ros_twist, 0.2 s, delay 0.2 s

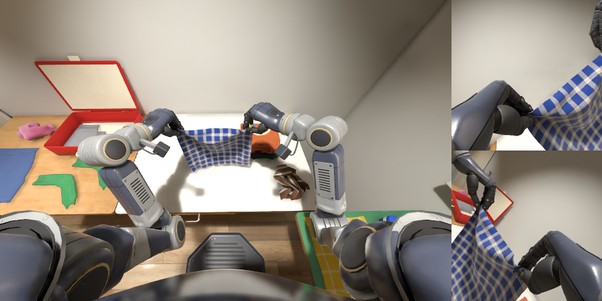R 470 -71 1059, 37 38 -85, 60 60 53, 0, tips 16 36 122, 21 48 125, 5 48 126, -12 47 122, -28 48 109. L 463 161 1050, 41 -23 -88, -86 22 -46, 0, tips 17 -41 125, 22 -51 126, 4 -46 125, -12 -47 122, -28 -49 109. Base. Head 0 54. Camera 106 0 1430, 58 0 -81, 0 -100 0

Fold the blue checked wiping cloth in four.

right_twist: {linear: {x: 0.000, y: 0.000, z: 0.000}, angular: {x: 0.00, y: 0.00, z: 0.00}}
right_gripper: {position: 0.000}
right_thumb: {thumb_x: 0.000, thumb_y: 0.000, thumb_z: 0.000}
right_index: {index_x: 0.000, index_y: 0.000, index_z: 0.000}
right_middle: {middle_x: 0.000, middle_y: 0.000, middle_z: 0.000}
right_ring: {ring_x: 0.000, ring_y: 0.000, ring_z: 0.000}
right_little: {little_x: 0.000, little_y: 0.000, little_z: 0.000}
left_twist: {linear: {x: 0.000, y: 0.000, z: 0.000}, angular: {x: 0.00, y: -0.01, z: 0.00}}
left_gripper: {position: 0.000}
left_thumb: {thumb_x: 0.000, thumb_y: 0.000, thumb_z: 0.000}
left_index: {index_x: 0.000, index_y: 0.000, index_z: 0.000}
left_middle: {middle_x: 0.000, middle_y: 0.000, middle_z: 0.000}
left_ring: {ring_x: 0.000, ring_y: 0.000, ring_z: 0.000}
left_little: {little_x: 0.000, little_y: 0.000, little_z: 0.000}
cmd_vel: {linear: {x: 0.000, y: 0.000}, angular: {z: 0.00}}
head: {pan: 0.00, tilt: 0.00}
